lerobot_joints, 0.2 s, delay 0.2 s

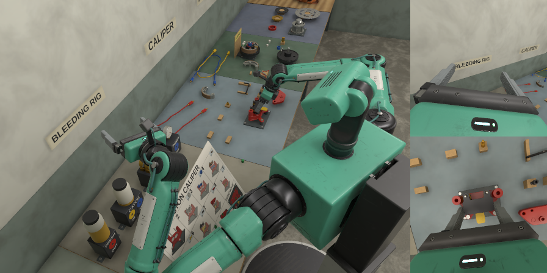R joints 86 58 -93 108 -101 65 22, 616 -276 91, 30 18 -94, 50 -87 -1, 71. L joints 8 74 45 142 57 -76 -150, 444 437 499, 99 9 -7, 7 -97 -22, 110. Torso joints 631. Base. Camera -224 613 1099, 59 -39 -71, -60 -80 -6
{"right_j1.pos": 86.2, "right_j2.pos": 58.5, "right_j3.pos": -93.4, "right_j4.pos": 107.7, "right_j5.pos": -101.2, "right_j6.pos": 64.7, "right_j7.pos": 21.6, "right_grip.pos": 65, "left_j1.pos": 8.3, "left_j2.pos": 74.4, "left_j3.pos": 45.3, "left_j4.pos": 141.5, "left_j5.pos": 57.5, "left_j6.pos": -76.3, "left_j7.pos": -149.6, "left_grip.pos": 100, "t1.pos": 630.9, "forward.pos": 0.0, "left.pos": 0.0, "turn_left.pos": 0.0}

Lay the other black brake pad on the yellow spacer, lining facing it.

{"right_j1.pos": 86.0, "right_j2.pos": 58.4, "right_j3.pos": -93.4, "right_j4.pos": 107.5, "right_j5.pos": -101.1, "right_j6.pos": 64.6, "right_j7.pos": 21.0, "right_grip.pos": 78, "left_j1.pos": 8.3, "left_j2.pos": 74.4, "left_j3.pos": 45.3, "left_j4.pos": 141.5, "left_j5.pos": 57.5, "left_j6.pos": -76.3, "left_j7.pos": -149.6, "left_grip.pos": 100, "t1.pos": 631.0, "forward.pos": 0.1, "left.pos": -0.1, "turn_left.pos": 0.0}
